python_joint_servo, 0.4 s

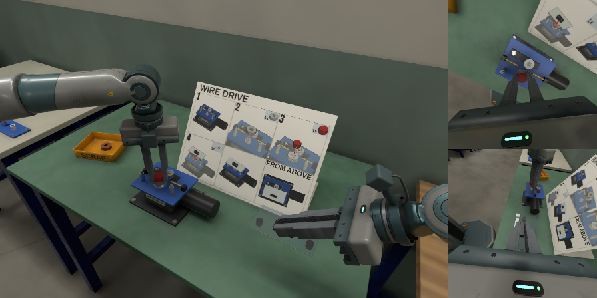R joints -4 70 15 112 -63 75 -55, 482 -393 1027, 25 76 -60, 95 -32 -1, 13. L joints 84 5 -84 78 -97 93 91, 636 -69 956, 0 0 -100, 32 -95 0, 24. Torso joints 726. Base. Camera 142 -337 1445, 79 15 -60, 19 -98 2
right.servo_j([-0.078, 1.217, 0.262, 1.947, -1.093, 1.301, -0.958])
right.gripper.move(0.013)
left.servo_j([1.466, 0.087, -1.471, 1.354, -1.692, 1.630, 1.585])
left.gripper.move(0.024)
torso.move(0.726)
base.move(0.000, 0.000, 0.000)

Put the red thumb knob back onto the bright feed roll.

right.gripper.move(0.000)
left.servo_j([1.470, 0.088, -1.486, 1.352, -1.685, 1.620, 1.284])
left.gripper.move(0.000)
